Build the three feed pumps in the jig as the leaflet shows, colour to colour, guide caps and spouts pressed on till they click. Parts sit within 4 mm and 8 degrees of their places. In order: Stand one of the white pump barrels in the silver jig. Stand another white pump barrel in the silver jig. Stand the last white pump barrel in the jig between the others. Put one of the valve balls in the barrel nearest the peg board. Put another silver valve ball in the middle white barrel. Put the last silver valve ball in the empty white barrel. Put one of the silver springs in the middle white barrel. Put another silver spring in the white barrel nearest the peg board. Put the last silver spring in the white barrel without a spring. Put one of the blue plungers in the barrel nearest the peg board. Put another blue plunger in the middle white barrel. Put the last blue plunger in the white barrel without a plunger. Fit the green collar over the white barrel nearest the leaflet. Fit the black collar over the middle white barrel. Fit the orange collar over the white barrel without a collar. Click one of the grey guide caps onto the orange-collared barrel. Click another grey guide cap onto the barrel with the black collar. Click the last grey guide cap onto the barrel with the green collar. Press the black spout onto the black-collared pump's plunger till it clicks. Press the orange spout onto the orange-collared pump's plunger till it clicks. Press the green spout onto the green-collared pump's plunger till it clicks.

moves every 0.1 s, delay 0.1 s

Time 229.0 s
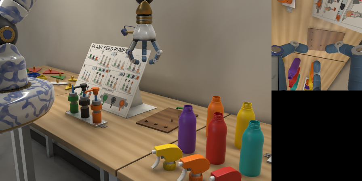C515 R510548522500600500590500543042t500471633i525514632m475515632e436453516

R516506502500520499500
R515507502500520499500
R515508503500519500500
R516509503500519500500
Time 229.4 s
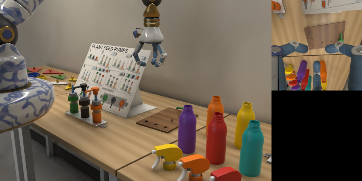C515 R516551523500600500599500516042t500471633i525514632m475515632e441459519

R515510502500520500500
R514510503501520499500
R514510503501519499500e510517507
R514511502500519500500
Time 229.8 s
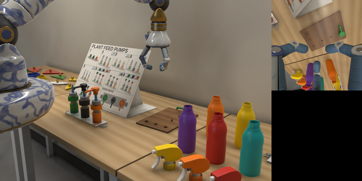C515 R523555525500600500599500487042t500471633i525514632m475515632e446466522

R513513502500520500500
R513513502500520500500
R512513502500519500500
R513514502500519500500
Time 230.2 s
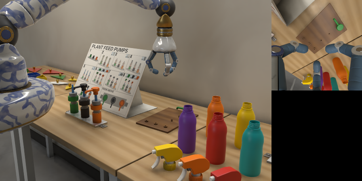C515 R529560526500600500591500459042t500471633i525514632m475515632e451474524

R513515502500520499500
R512516502501520499500
R511516502501519500500
R512516502500519500500
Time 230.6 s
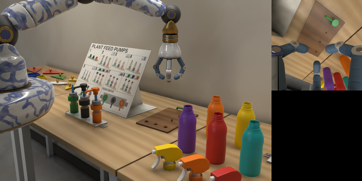C515 R534566526500600500575500434042t500471633i525514632m475515632e456482524

R513517502500520500500
R512519502500520500500
R512520502500520500500
R512520502500519499500
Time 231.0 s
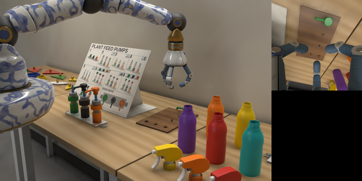C515 R539574527499600500553500415042t500471633i525514632m475515632e461491523

R512522502500519499500
R511524502501520500500
R509524502501518500500
R507523501500514499500
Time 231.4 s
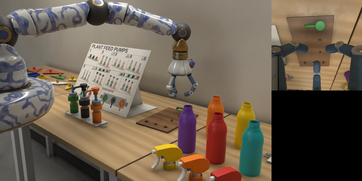C515 R544582528500600499531499405042t500471633i525514632m475515632e466502520

R504517501500509499500
R502508500
hold
hold
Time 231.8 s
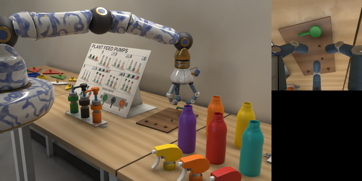C515 R546590529500600500513500401042t500471633i525514632m475515632e468508518

hold
B503500500
B510500500
B519500500
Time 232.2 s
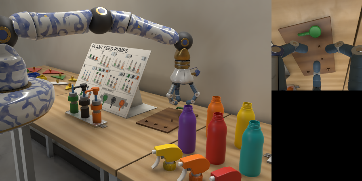C515 R546590529500600500513500401042t500471633i525514632m475515632e468508518

B524500500
B522500500
B513500500
hold
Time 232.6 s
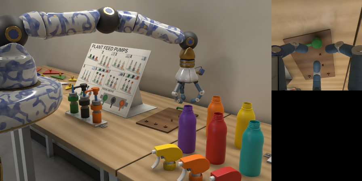C515 R553590535500600500513500401042t500471633i525514632m475515632e474508524

hold
hold
hold
hold
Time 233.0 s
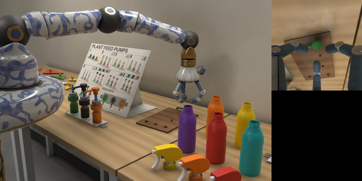C515 R553590535500600500513500401042t500471633i525514632m475515632e475508525

hold
R500510499
R500521498
R500525498
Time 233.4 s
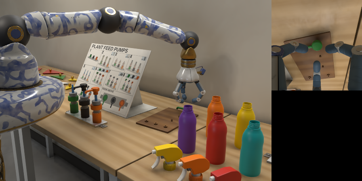C515 R553592535500600500513500401042t500471633i525514632m475515632e475509525

R500522500
R500513501
hold
hold
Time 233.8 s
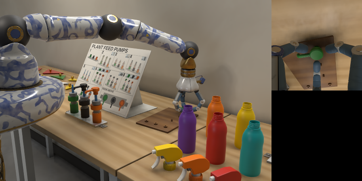C515 R553600535500600500513500401042t500471633i525514632m475515632e476514523

hold
hold
R500500499
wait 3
Rt500506500i495498500m504497500
Ri491495500m509495500
Ri496498500m504497500
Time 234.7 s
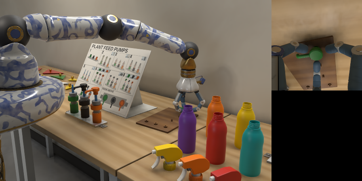C515 R554600535500600500513500401040t500472633i525514632m476514632e476514523

Rt500503500i496497500m504497500
Ri497498500m503498500
Rt500500499
Rt500507495i489494493m511494493
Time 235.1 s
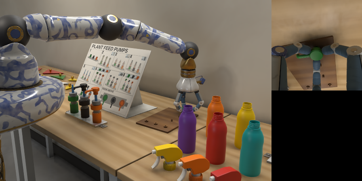C515 R554600535500600500513500401027t500477633i518510633m482510633e476514523

Rt500516489i479488482m521488482
R499495499t500519487i476486477m524486477
R498486499t500516490i478488482m521488482
R491477495500498500500t500515491i480488484m520489484
